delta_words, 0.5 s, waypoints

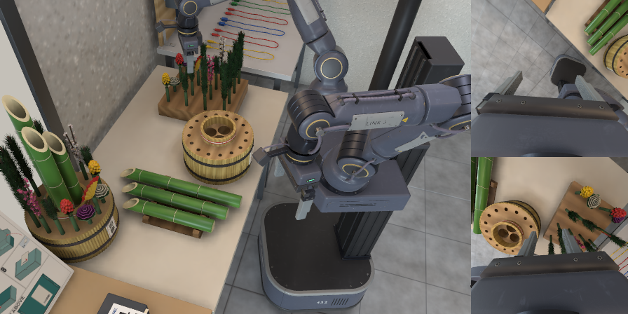R -133 836 1175, -3 100 -1, -27 0 96, 52. L 141 709 541, -3 100 -1, -31 0 95, 110. Base. Camera 1142, 2 74 67, 100 -3 0

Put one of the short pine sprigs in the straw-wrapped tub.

R left 21 down 51 away 77 cw 2 L away 1 B500500500
